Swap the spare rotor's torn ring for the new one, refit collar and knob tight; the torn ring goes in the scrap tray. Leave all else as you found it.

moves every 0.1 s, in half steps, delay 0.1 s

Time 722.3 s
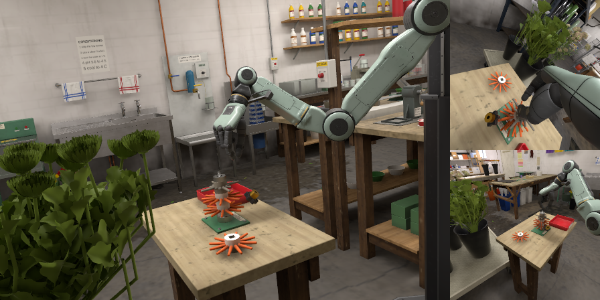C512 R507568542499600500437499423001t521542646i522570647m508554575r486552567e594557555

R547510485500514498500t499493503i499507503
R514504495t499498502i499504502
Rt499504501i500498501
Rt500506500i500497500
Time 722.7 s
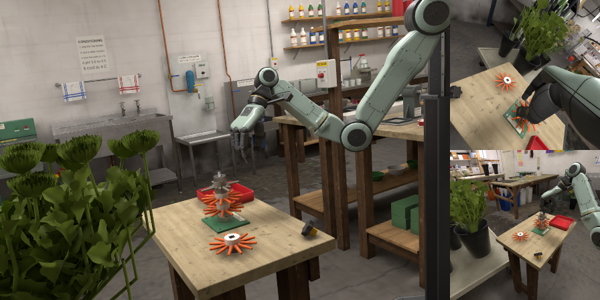C512 R518570539499600500428500430008t520537648i521576650m508552589r486548579e603565552

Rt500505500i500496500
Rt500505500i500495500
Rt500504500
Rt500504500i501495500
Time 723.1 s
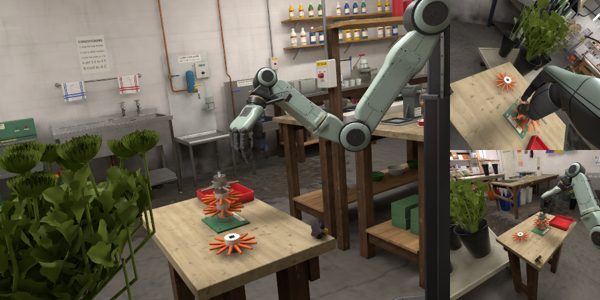C512 R517570539500600500428500430000t520544649i521572650m508552589r486548580e603565552

Rt500505500i501495500
R502500498t500496500i500501500
R510506493500494502500t500491500i499506500
R517514485500486504500t500488500i499510500
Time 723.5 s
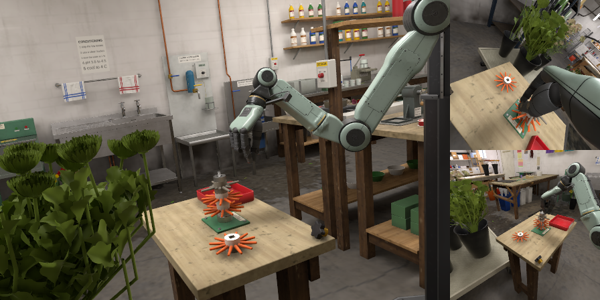C512 R518570539500600500429500430000t520546649i522568650m508552589r486548580e604565552

R526524476500478506500t500488500i499511500
R536532467501472508500t500489500i499511500
R542536463503468508500t500489500i499511500
R544536463503466508500t500489500i499511500
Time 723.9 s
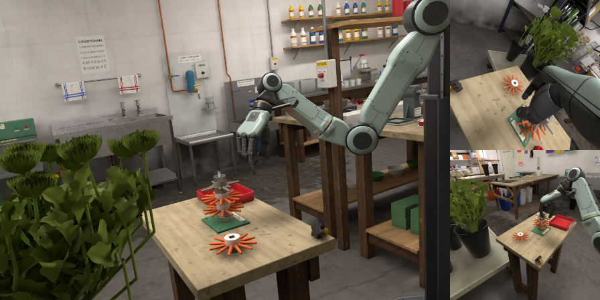C512 R524576533494600500443497418017t520531649i521582650m508552589r486548580e611570549

R544536463501466508500t500488500i499511500
R544538463501466508500t500488500i499511500
R544538463501466508500t500490500i500509500
R544536463501466508500
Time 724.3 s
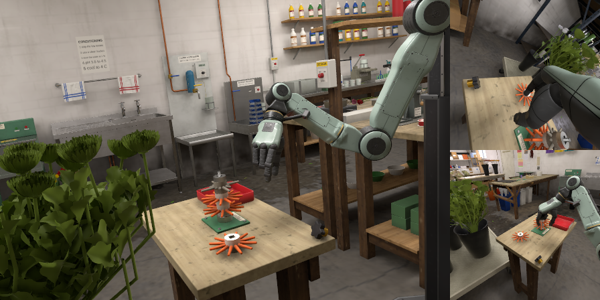C512 R532584526488599500464496407036t520518649i519594650m508552589r486548580e618573547

R544536463501466508500
R542538463501466508500
R542538463501466508500
R544538463501466508500
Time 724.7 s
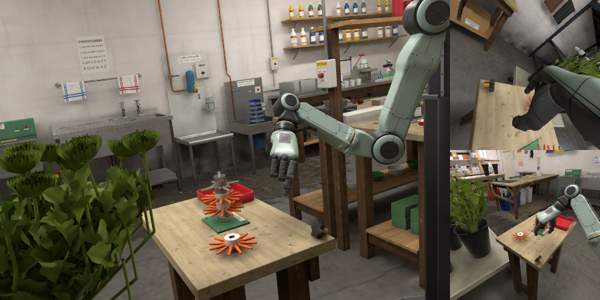C512 R543593516481598496493495400044t520512649i520599650m508552589r486548580e628577544

R544538463500466506500
R543538461502466506500
R545540459504468502500
R545540459506472498500
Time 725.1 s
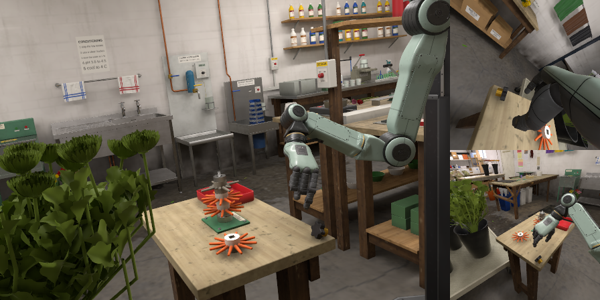C512 R552602508477597493519497402044t520512649i520599650m508552589r486548580e634579541

R534532468506480498500
R521518481504486498500
R511508489
R504504496
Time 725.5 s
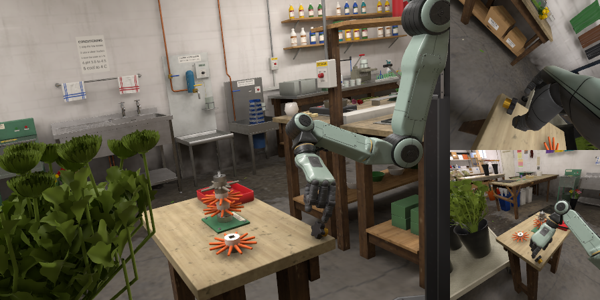C512 R559607501480598493533500406044t520512649i520599650m508552589r486548580e636579540

hold
hold
hold
R496516500501500492500
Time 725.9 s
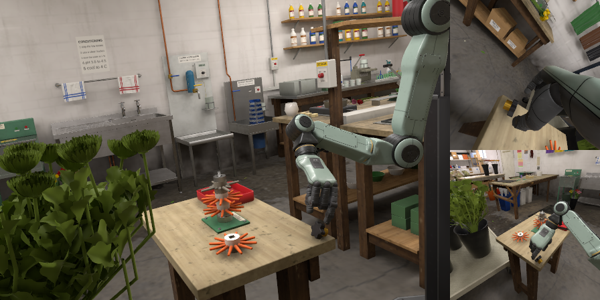C512 R560608501480598493533500406044t520512649i520599650m508552589r486548580e636579540

R492532501503498484500
R492538499503498482500
R492536499503498484500
R496530498505500488500
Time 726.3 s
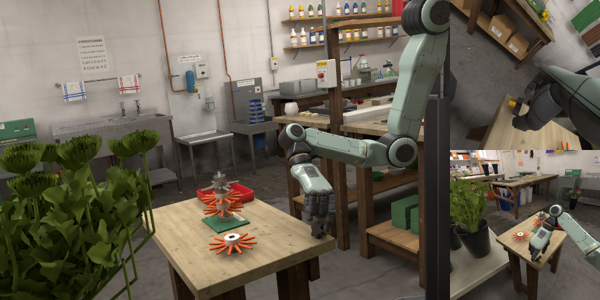C512 R558616501493600495534498406044t520512649i520599650m508552589r486548580e630578539

R498522500503500490500t500503500i500499500
R500514500t500502500i500500499
R498506500t500507500i500495500m500500499r500500499
R500502500t500501500i500499500m500501500r500501500
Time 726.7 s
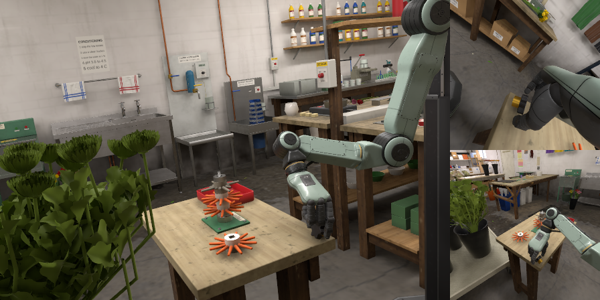C512 R558619501498600496534497406040t520515649i520598650m508552589r486548580e628577539

Rt500502500i500497500r500501500
Rt500499500i499500500m500500501r500500501
R500500500502500500500r500499500
hold
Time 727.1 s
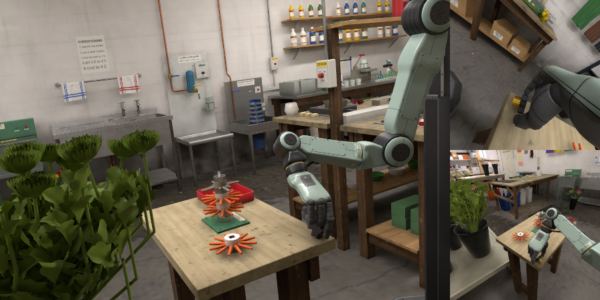C512 R558619501498600497534498406039t520516649i519596650m508552590r486549580e628577539

hold
Rt500501500i501498500
Rt500505500i501495500
Ri500495500
Rt500504500i500495500
Rt500504500i500495500
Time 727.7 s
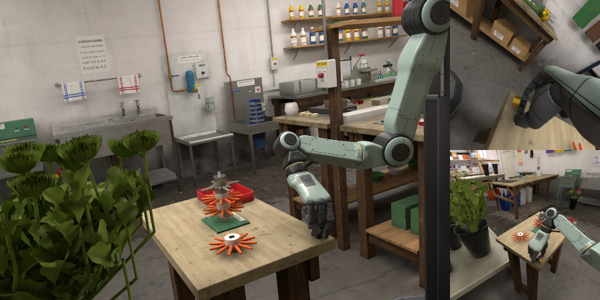C512 R558619501498600497534498406032t520520649i519592650m508552590r486548580e628577539

Rt500504500i500495500
Rt500502499i500497499
Rt501509498i501490498m500500497r500501498
Rt501517497i502484497m500499496r500500496
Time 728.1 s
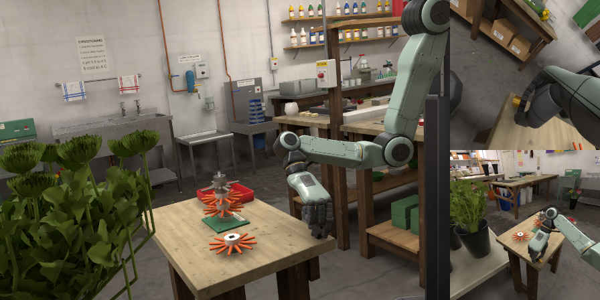C512 R558619501498600497534498406030t519522649i519589650m508552589r486548579e628577539

Rt501519497i502482497
R500496500t501520497i502481497m500500496r500500496
R500486502496500506500m500500496r500500497
R497474508495500512500i503481496m500500496r500500497
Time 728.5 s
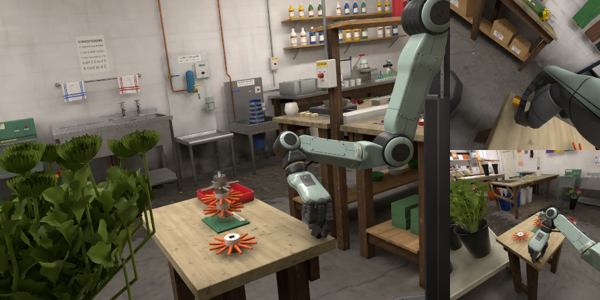C512 R558618501496600496534498406028t519523649i519588650m508552583r486548574e629577539

R491474519493500519500m500500496r500501497
R484482529490500525500
R479486538488500531500m500500496r500501497
R475486542488500535500
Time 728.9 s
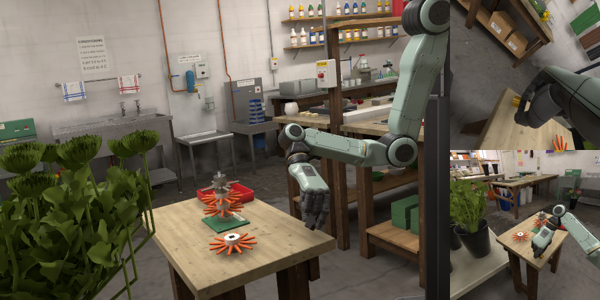C512 R554613507477597489535497406028t519523649i520588650m508552579r486550571e635579542

R475490542486500535500m500501498r500501497
R475494544486500535500
R473498544488500535500m500502499r500502498
R473502542488500535500
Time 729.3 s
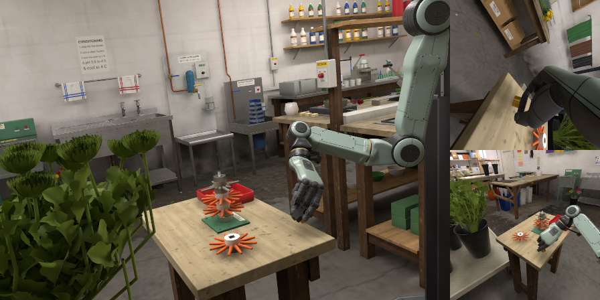C512 R547611516453586479536497407028t519523649i520588650m508553577r486551568e642580544

R473506542488500535500
R473510544486500535500
R473510544486502535500
R473512542488502535500
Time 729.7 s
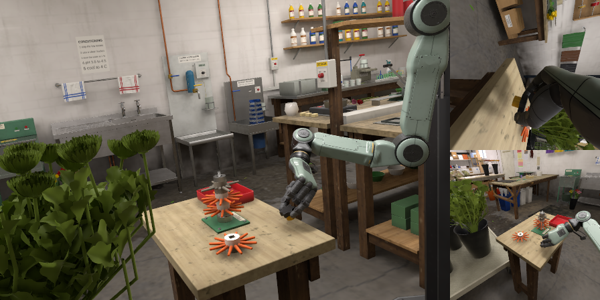C512 R540612525432567471536496407029t519523649i520588650m508554576r486552567e646581546

R475516538490500533500
R478518532490500529500
R484522523490502527500
R489524519494502522500
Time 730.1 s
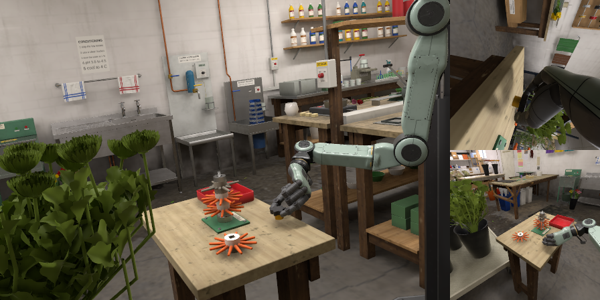C512 R534615532418547466537497407029t519523649i520588650m508554576r486552567e646581547

R495516510497500514500
R496506502
hold
R500500500
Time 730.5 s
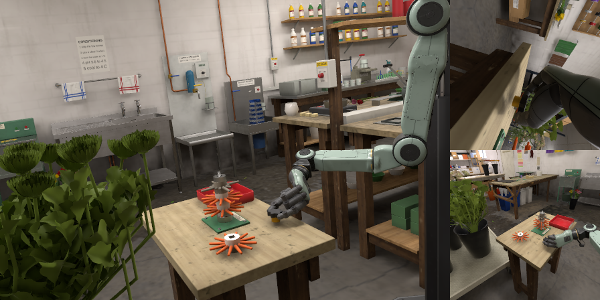C512 R533618534416541465537497407029t519523649i520588650m508554576r486552567e646581548

hold
hold
R502506500
R500514500t502515497i502486497
R500512500t500505499i500495499
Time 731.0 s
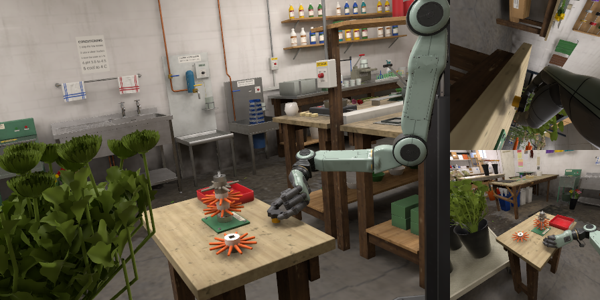C512 R533619534416541465537498407029t520523649i520588650m508554576r486552567e646581548

R500504500t500499500i500501500
hold
R500500500
Rt500499500i500501500
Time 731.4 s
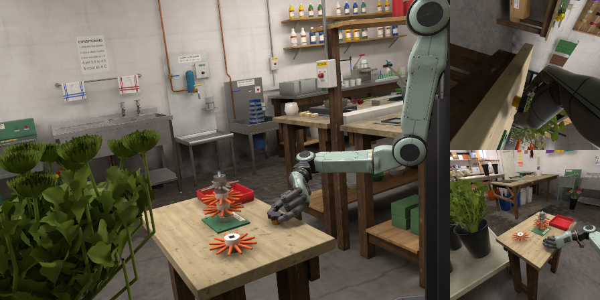C512 R533620534416541465537498407032t520520649i520589650m508554576r486552567e646581548

Rt500497500i500503500
Rt500494500i500507500m500499504r500498504
Rt500494500i500507500m500500507r500497507
Rt500497500m500500507r500497508
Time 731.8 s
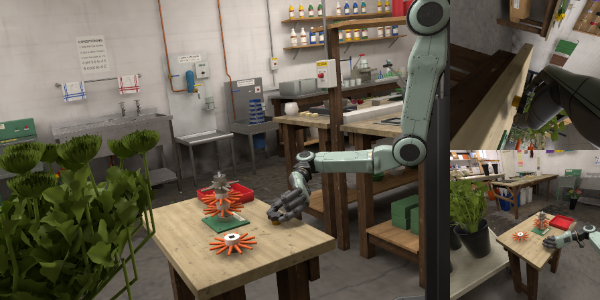C512 R533620534416541465537498407038t520516649i520594650m508553579r486550569e646581548

Rt500501500i500501500m500500507r500499507
Ri500499500m500499506r500500505
R500498500m500499505r500500503
R500484500r500500502
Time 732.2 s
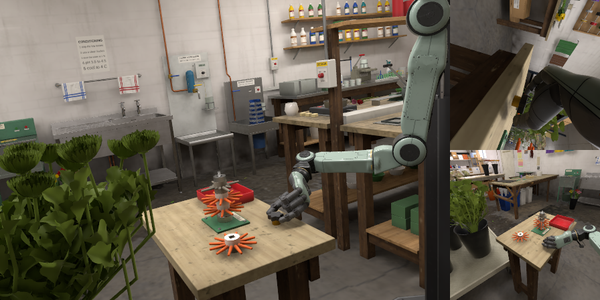C512 R533620534416541465537498407039t520516649i520596650m508552588r486549578e646581548

R500464500
R500450500498506494500
R502442498497512486500
R502436496495516480500
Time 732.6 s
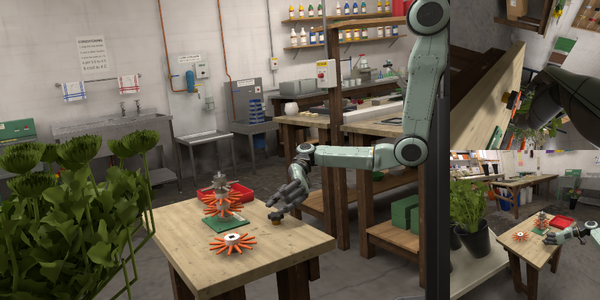C512 R533610534416545469532495405039t520516649i520596650m508552589r486549579e648581547

R500430496492522476500
R496430496492524474500
R496432496494526474500
R494434498494526474500
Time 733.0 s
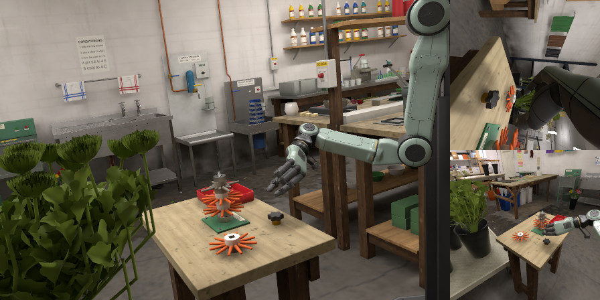C512 R533597534421558480516487402039t520516649i520596650m508552589r486549579e649581546

R490438501492524474500
R482442501492524472500
R478448504492526472500
R472454506492526474500
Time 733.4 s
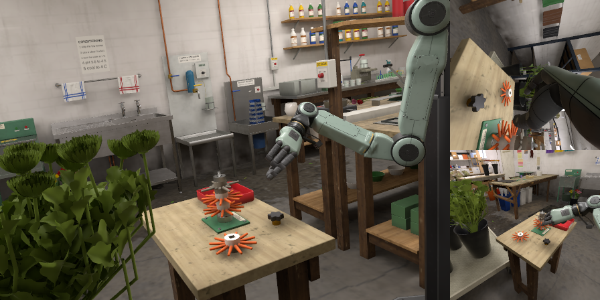C512 R530582534434575492490481402039t520516649i520596650m508552589r486549579e641580547

R468460508492524474500t500501500i500499500
R463464509492524472500t500503500i500497500
R457470511494526472500t500501500i500499500
R451476513494526474500
